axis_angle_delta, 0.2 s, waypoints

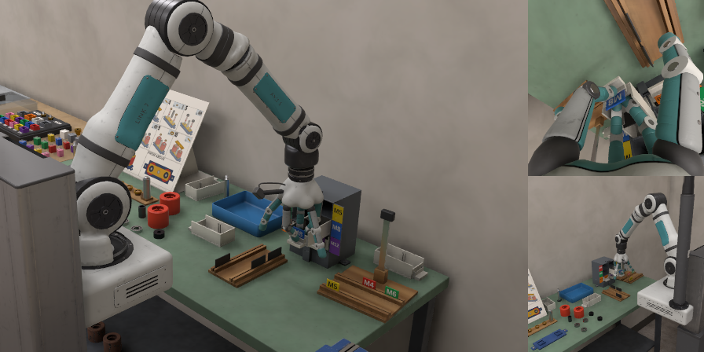R 558 -95 115, 5 0 -100, 100 0 5, 4, tips 0 -11 145, 89 -29 145, 6 8 148, -5 8 148, -95 -31 143. Base. Camera -561 -976 852, 69 62 -38, 68 -73 4

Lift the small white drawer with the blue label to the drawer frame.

position: 1.4 0.3 0.3; rotation: -0.15 0.78 -0.60 1.4; gripper: 1.2; thumb: 0.0 2.3 -1.7; index: 0.0 0.0 0.0; middle: -1.3 -2.0 -1.7; ring: 1.3 -2.0 -1.7; little: -0.5 -0.2 -0.4
base: 0.0 0.0 0.0
